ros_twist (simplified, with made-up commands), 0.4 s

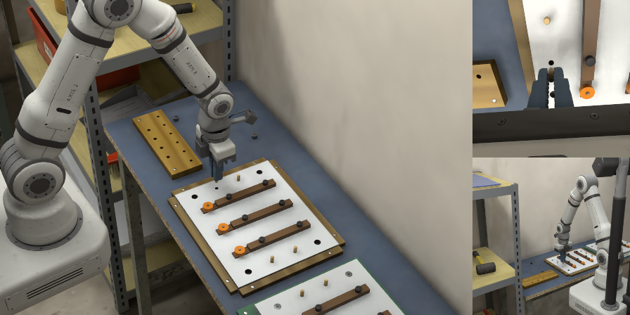R 469 -49 65, 0 0 -100, -8 -100 0, 6. Base. Camera -238 -1203 1344, 41 62 -67, 84 -55 0

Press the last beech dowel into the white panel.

twist: {linear: {x: 0.001, y: 0.001, z: -0.013}, angular: {x: 0.01, y: 0.00, z: 0.00}}
gripper: {position: 0.000}
cmd_vel: {linear: {x: 0.000, y: 0.000}, angular: {z: 0.000}}
